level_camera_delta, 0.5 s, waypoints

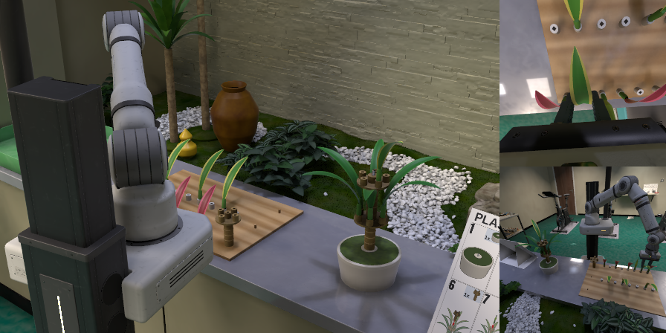R -359 890 1921, 0 100 0, 78 0 -63, 29. Base. Camera 999, -1 41 91, 100 2 0

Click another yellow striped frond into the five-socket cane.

R525353487500506499471 B500500500
